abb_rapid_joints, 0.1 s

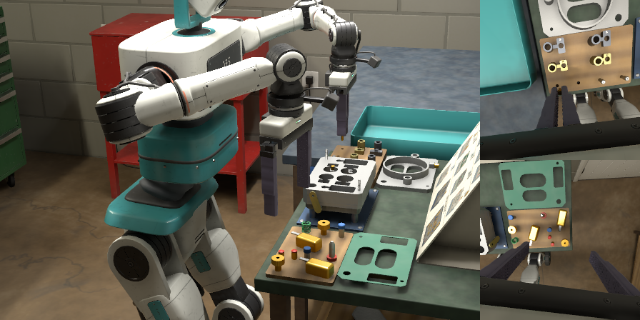R joints 119 68 -102 106 -75 101 -132, 410 -351 168, 0 0 -100, -15 -99 0, 128. L joints 102 64 -96 125 97 -91 63, 367 258 78, 0 0 -100, 4 -100 0, 9. Torso joints 356. Base. Camera 826 -1628 794, -34 86 -38, 93 36 -4
T_ROB_R: MoveAbsJ [119.1,67.8,-101.9,106.5,-75.3,101.4,-132.1], vmax, fine, tool0;
T_ROB_R: g_MoveTo 128.0;
T_ROB_L: MoveAbsJ [102.0,63.7,-96.1,124.6,97.0,-90.7,63.0], vmax, fine, tool0;
T_ROB_L: g_MoveTo 8.5;
Set_torso [355.6];
Set_base [0.0,0.0,0.0];

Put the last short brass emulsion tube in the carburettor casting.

T_ROB_R: MoveAbsJ [119.1,67.8,-101.8,106.4,-75.3,101.4,-132.2], vmax, fine, tool0;
T_ROB_L: MoveAbsJ [105.0,57.3,-92.7,122.2,102.2,-94.0,67.4], vmax, fine, tool0;
T_ROB_L: g_MoveTo 0.0;
Set_base [0.1,0.0,0.0];
